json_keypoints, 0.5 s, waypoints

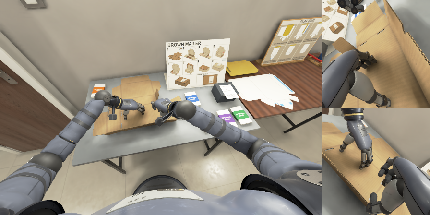R 464 -26 96, 10 18 -98, 86 47 18, 26, tips 17 19 107, 16 76 107, 6 43 74, -10 40 66, -21 39 59. L 523 112 15, 2 0 -100, -27 96 0, 92, tips 15 5 125, 21 -99 125, 2 -103 123, -12 -100 122, -27 -98 105. Base. Head -6 54. Camera 120 -9 628, 59 -6 -81, -11 -99 0
{"right": {"points": [451.7, -47.5, 213.3, 444.0, -36.6, 91.8, 483.8, -14.9, 100.0], "thumb": [16.5, 18.5, 106.5], "index": [16.2, 75.7, 107.2], "middle": [6.2, 43.5, 74.3], "ring": [-9.9, 39.9, 65.7], "little": [-21.5, 39.1, 59.4]}, "left": {"points": [520.5, 111.4, 135.3, 507.6, 165.6, 15.3, 537.8, 58.1, 15.4], "thumb": [15.1, 5.4, 124.6], "index": [20.6, -99.4, 124.8], "middle": [2.4, -103.2, 123.5], "ring": [-12.5, -100.0, 121.6], "little": [-27.4, -98.3, 105.5]}, "base": [0.0, 0.0, 0.000], "head": [-0.106, 0.941]}

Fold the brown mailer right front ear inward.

{"right": {"points": [439.7, -128.4, 212.4, 444.0, -130.1, 90.3, 463.8, -89.3, 99.2], "thumb": [16.4, 18.3, 106.6], "index": [15.9, 75.8, 107.9], "middle": [6.2, 43.6, 74.6], "ring": [-10.0, 39.9, 65.7], "little": [-21.2, 39.1, 59.5]}, "left": {"points": [519.8, 109.4, 119.1, 504.2, 167.0, 1.5, 532.7, 62.0, -3.2], "thumb": [14.9, 4.4, 124.7], "index": [20.5, -98.6, 125.0], "middle": [4.4, -100.2, 125.3], "ring": [-12.5, -99.8, 121.6], "little": [-27.6, -99.9, 105.2]}, "base": [-0.1, 0.0, 0.000], "head": [-0.103, 0.940]}
